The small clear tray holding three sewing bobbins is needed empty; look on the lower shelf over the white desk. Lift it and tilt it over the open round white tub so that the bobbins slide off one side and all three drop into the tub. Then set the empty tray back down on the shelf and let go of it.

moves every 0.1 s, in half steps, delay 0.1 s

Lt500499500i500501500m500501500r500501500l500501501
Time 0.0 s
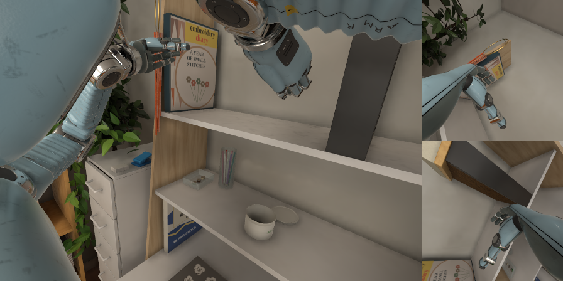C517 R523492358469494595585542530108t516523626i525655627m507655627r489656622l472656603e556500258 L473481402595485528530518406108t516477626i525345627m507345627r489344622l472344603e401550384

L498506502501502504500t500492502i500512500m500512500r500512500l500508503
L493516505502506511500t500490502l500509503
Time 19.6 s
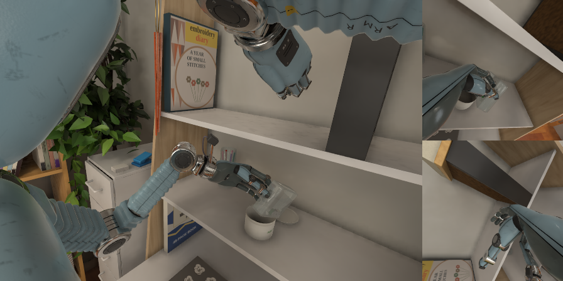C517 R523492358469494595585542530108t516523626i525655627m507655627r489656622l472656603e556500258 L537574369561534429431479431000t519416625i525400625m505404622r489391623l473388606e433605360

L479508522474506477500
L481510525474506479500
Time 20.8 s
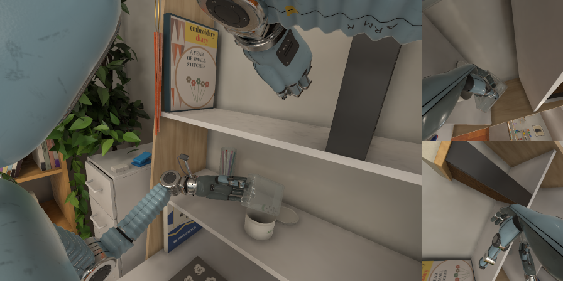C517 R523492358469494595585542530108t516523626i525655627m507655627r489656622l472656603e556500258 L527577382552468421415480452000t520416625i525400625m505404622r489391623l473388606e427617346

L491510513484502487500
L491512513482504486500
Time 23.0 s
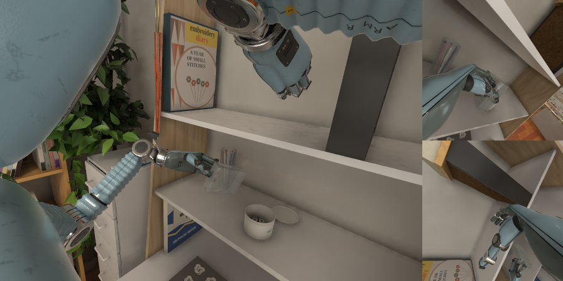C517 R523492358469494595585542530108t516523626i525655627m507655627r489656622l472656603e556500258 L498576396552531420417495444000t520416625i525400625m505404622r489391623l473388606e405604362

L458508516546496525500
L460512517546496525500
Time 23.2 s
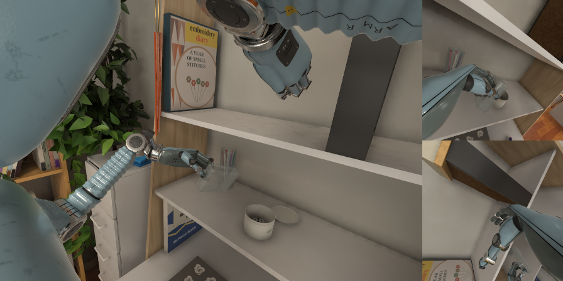C517 R523492358469494595585542530108t516523626i525655627m507655627r489656622l472656603e556500258 L493577398550549429419498441000t520416625i525400625m505404622r489391623l473388606e400600363

L462518519544494525500
L463520521544494525500
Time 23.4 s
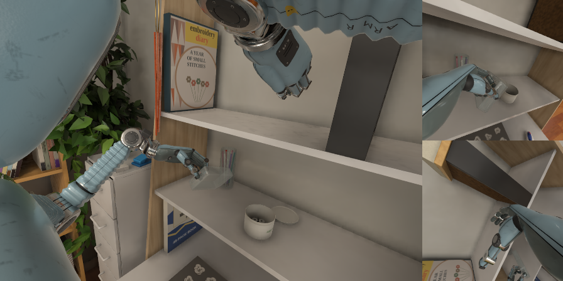C517 R523492358469494595585542530108t516523626i525655627m507655627r489656622l472656603e556500258 L488580401546565440420500440000t520416625i525400625m505404622r489391623l473388606e395597364

L467522524544496527500
L470524529544496527500
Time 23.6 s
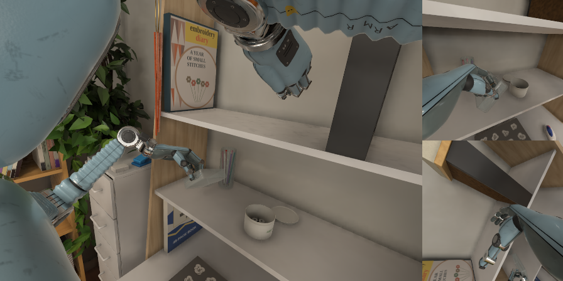C517 R523492358469494595585542530108t516523626i525655627m507655627r489656622l472656603e556500258 L484583404539579453422502438000t520416625i525400625m505404622r489391623l473388606e390594364

L474528538544494525500
L477532544544494525500
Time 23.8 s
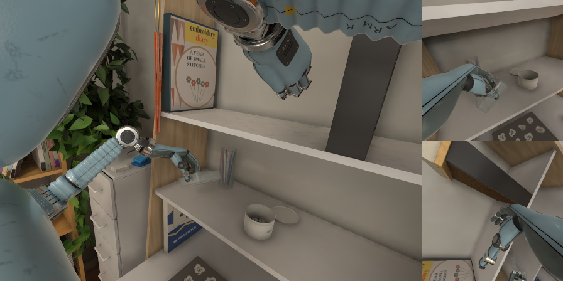C517 R523492358469494595585542530108t516523626i525655627m507655627r489656622l472656603e556500258 L480587408531589468423504437000t520416625i525400625m505404622r489391623l473388606e387592365

L483536558544494525500
L488540569542494525500
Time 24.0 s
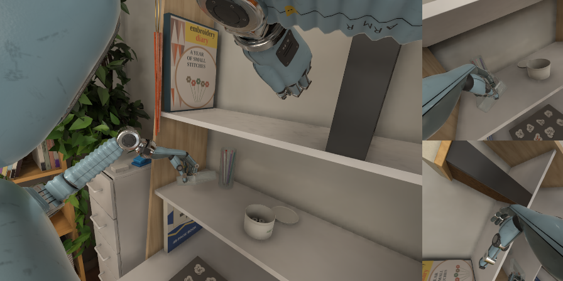C517 R523492358469494595585542530108t516523626i525655627m507655627r489656622l472656603e556500258 L478590413525595480423507436000t520416625i525400625m505404622r489391623l473388606e384590364

L495542577537496521500
L502542582529496516500
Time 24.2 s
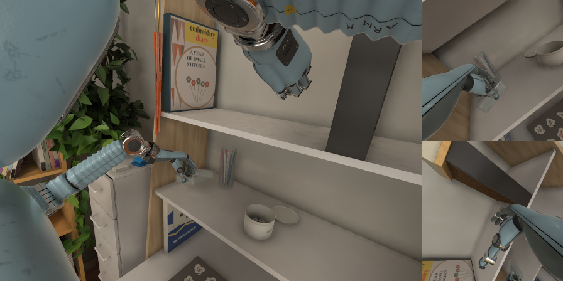C517 R523492358469494595585542530108t516523626i525655627m507655627r489656622l472656603e556500258 L476596424513599500424510436000t520416625i525400625m505404622r489391623l473388606e384589365

L508542583522496511500
L512542582517498507500
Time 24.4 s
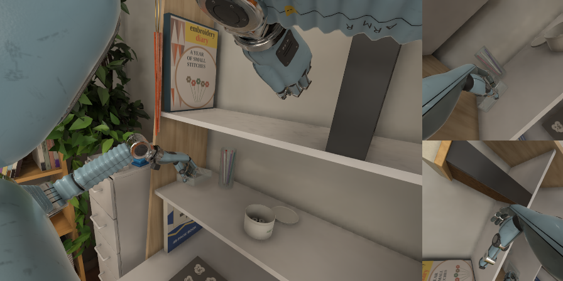C517 R523492358469494595585542530108t516523626i525655627m507655627r489656622l472656603e556500258 L476601434507599510424512436000t520416625i525400625m505404622r489391623l473388606e386589366

L512542574511498504500
L513542560508498502500
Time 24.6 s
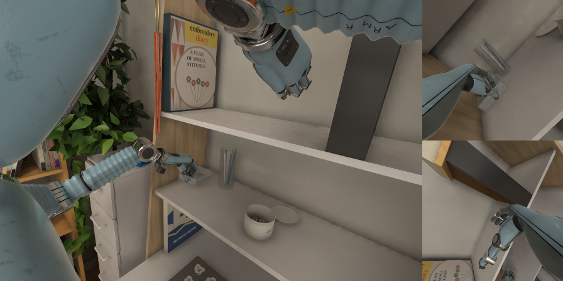C517 R523492358469494595585542530108t516523626i525655627m507655627r489656622l472656603e556500258 L477606443504599515424512436000t520416625i525400625m505404622r489391623l473388606e390589368

L510538534
L506532513
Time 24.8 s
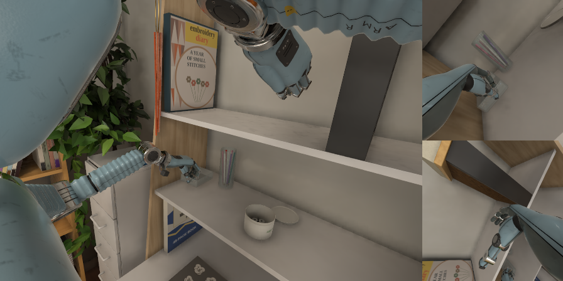C517 R523492358469494595585542530108t516523626i525655627m507655627r489656622l472656603e556500258 L478610449503599517424513436000t520416625i525400625m505404622r489391623l473388606e394590369

L502526502
L500518498
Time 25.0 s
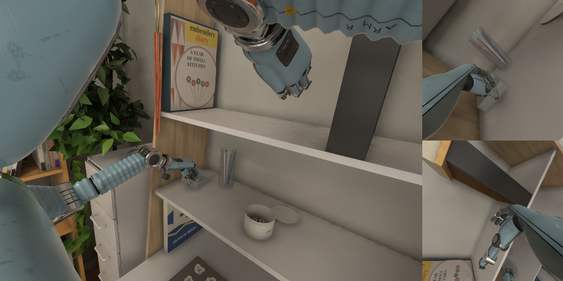C517 R523492358469494595585542530108t516523626i525655627m507655627r489656622l472656603e556500258 L478614450503599517424513436000t520416625i525400625m505404622r489391623l473388606e396591369

L500510498
hold
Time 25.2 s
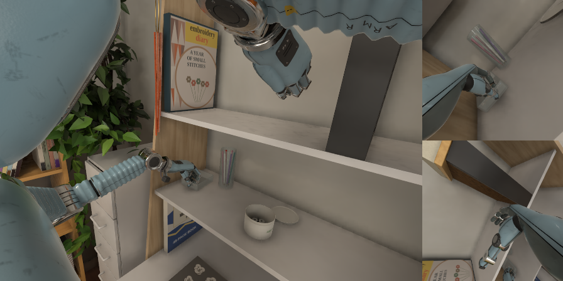C517 R523492358469494595585542530108t516523626i525655627m507655627r489656622l472656603e556500258 L478616450503598517424514436000t520416625i525400625m505404622r489391623l473388606e396592368

hold
Lt501486494i499509498m500506498
Lt500495498i500503499m500502499
Lt500501500i500499500m500499500r500499500l500499500
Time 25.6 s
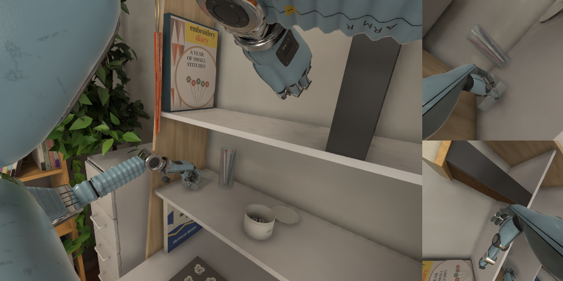C517 R523492358469494595585542530108t516523626i525655627m507655627r489656622l472656603e556500258 L478616450503598517424514436000t520416625i525400625m505404622r489391623l473388606e396593368

Lt500503500i500497500m500497500r500496500l500496500
Lt500504501i500495500m500495500r500494500l500494500
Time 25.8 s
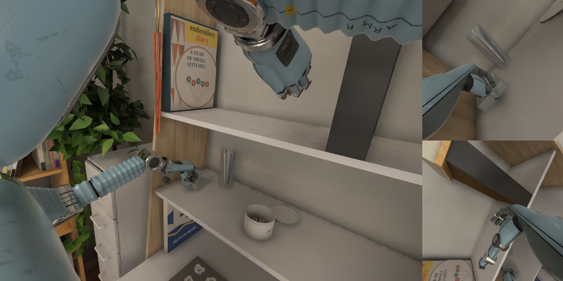C517 R523492358469494595585542530108t516523626i525655627m507655627r489656622l472656603e556500258 L478616450503598517424514436000t520417625i525399625m505403623r489391623l473388606e396593368

Lt499512502i500489501m500488502r500493500l500493500
L500500500t498513500i500491502m501490504r500498500l500498500
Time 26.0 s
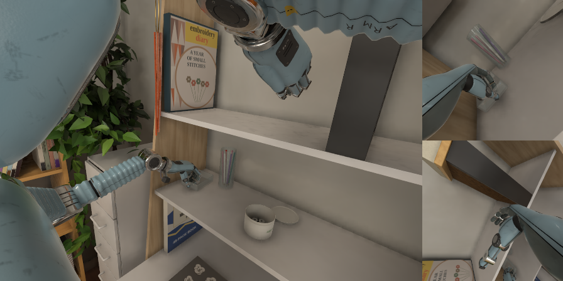C517 R523492358469494595585542530108t516523626i525655627m507655627r489656622l472656603e556500258 L478616450503598517424514436002t520419625i525398625m505402623r489389623l472386606e396593368

Lt497508500i500496502r500503500l500503500
Lt497508500m501498502r500505500l500505500
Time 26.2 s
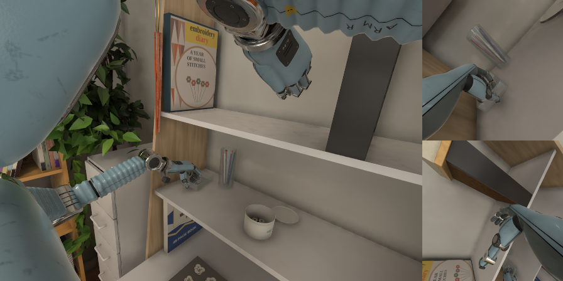C517 R523492358469494595585542530108t516523626i525655627m507655627r489656622l472656603e556500258 L478616450503598517424514436015t519425627i525391626m505395624r489384623l472382606e396593368

Lt498502501
Lt499503499
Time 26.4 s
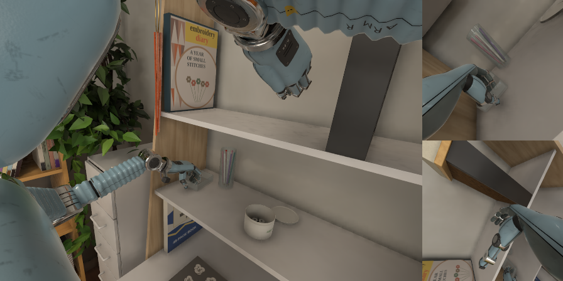C517 R523492358469494595585542530108t516523626i525655627m507655627r489656622l472656603e556500258 L478616450503598517424514436024t517430626i525389627m506391626r489387623l472384606e396593368

Lt500497498m500499501
L500496500
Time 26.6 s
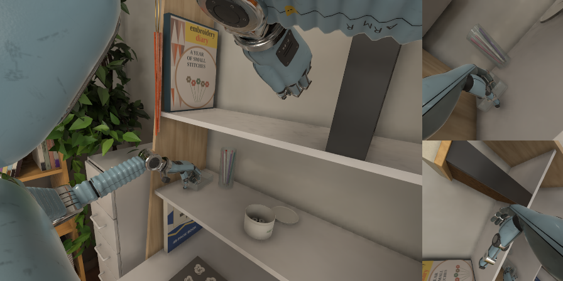C517 R523492358469494595585542530108t516523626i525655627m507655627r489656622l472656603e556500258 L478616450503598517424514436027t516434627i525390627m506391627r489389623l472386606e396593368

L500484500
L498466498
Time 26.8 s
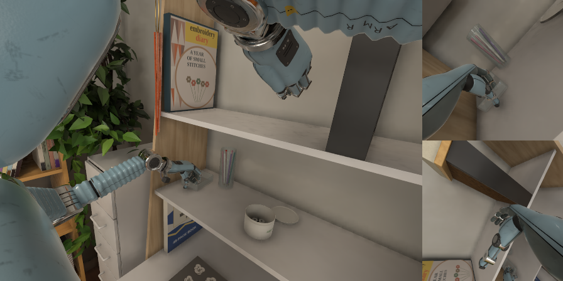C517 R523492358469494595585542530108t516523626i525655627m507655627r489656622l472656603e556500258 L478616450503598517424514436027t516434627i525390627m506390627r489389623l472386606e396592368

L494450487502500500500e491492502
L485442473506498499500
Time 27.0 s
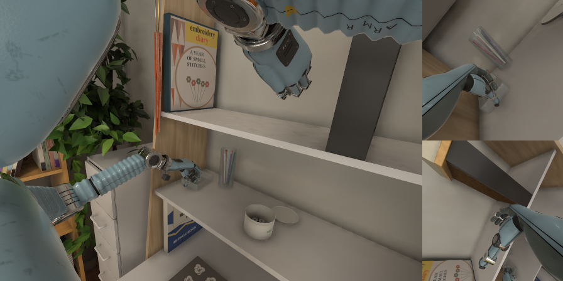C517 R523492358469494595585542530108t516523626i525655627m507655627r489656622l472656603e556500258 L478612450503598517424514436026t516432627i525390627m506390628r489389623l472386606e395591369

L467456449509496498500
L449472427509496496500
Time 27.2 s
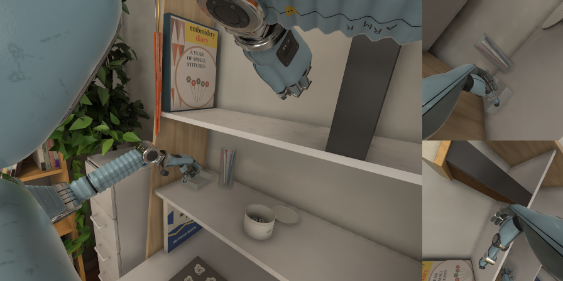C517 R523492358469494595585542530108t516523626i525655627m507655627r489656622l472656603e556500258 L477606447504598520425516436026t516432627i525390627m506390628r489389623l472386606e393591368

L438482421509498494500
L434484422507500495500
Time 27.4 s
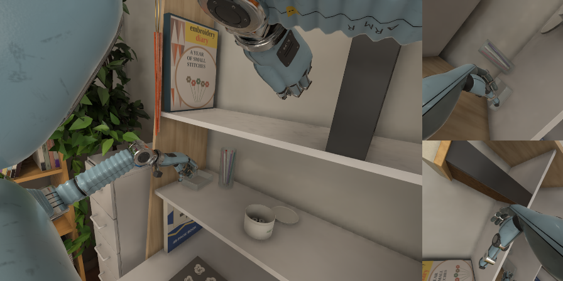C517 R523492358469494595585542530108t516523626i525655627m507655627r489656622l472656603e556500258 L473603442505597523426519436026t516432627i525390627m506390628r489389623l472386606e385593363

L431486425503502496500
L430486429501502496500
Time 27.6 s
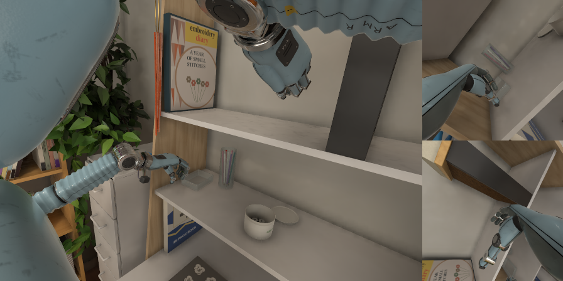C517 R523492358469494595585542531108t516523626i525655627m507655627r489656622l472656603e556500258 L464600431507596527427524436026t516432627i525390627m506390628r489389623l472386606e376594356

L431486436499504496500
L436486441498504498500e444490434
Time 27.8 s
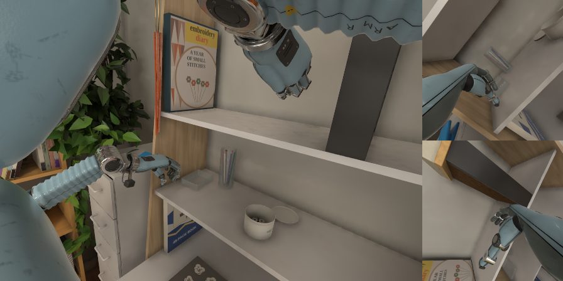C517 R523492358469494595585542531108t516523626i525655627m507655627r489656622l472656603e556500258 L459599425509596528427525437026t516432627i525390627m506390628r489389623l472386606e368594348

L452488456498504498500
L467494471
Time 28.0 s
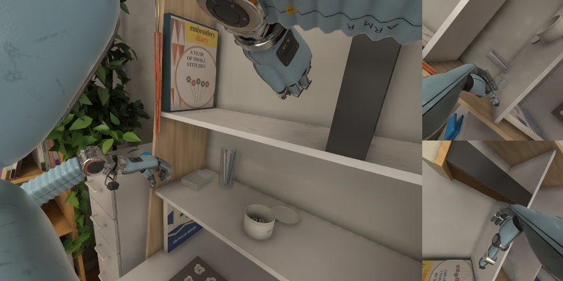C517 R523492358469494595585542531108t516523626i525655627m507655627r489656622l472656603e556500258 L451597418511595528427527438026t516432627i525390627m506390628r489389623l472386606e361593340

L483498484
hold
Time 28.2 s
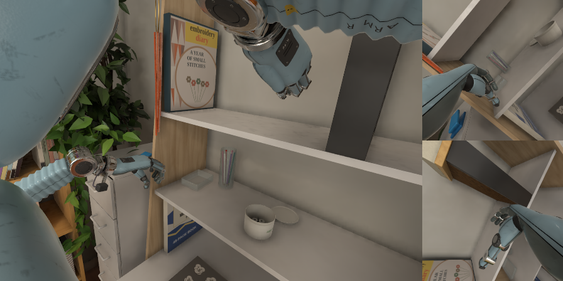C517 R523491358469494595585542531108t516523626i525655627m507655627r489656622l472656603e556500258 L447596413512595528426528439026t516432627i525390627m506390628r489389623l472386606e358592335

L500500500
hold
